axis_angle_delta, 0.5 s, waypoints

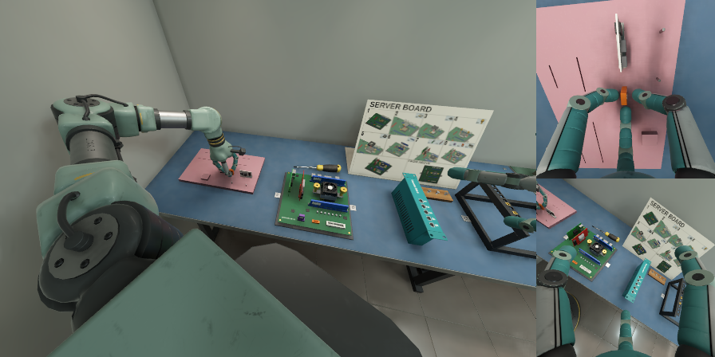R 456 -129 373, 60 53 -60, 60 -79 -11, 142, tips 0 -82 147, 71 41 147, -71 41 147. L 400 502 36, 8 -8 -99, -62 -78 2, 23, tips 0 20 146, 17 -10 146, -17 -10 146. Base. Head 38 48. Camera 86 50 576, 52 41 -75, 61 -79 0

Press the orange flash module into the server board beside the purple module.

right position: 0.0 0.0 0.0; rotation: 0.90 -0.43 0.00 0.1
left position: 0.3 -0.3 0.4; rotation: 0.59 0.64 0.49 7.3; gripper: 2.3; thumb: 0.0 0.0 0.0; index: 0.0 -0.1 0.0; middle: 0.0 0.0 0.0
base: 0.0 0.0 0.0
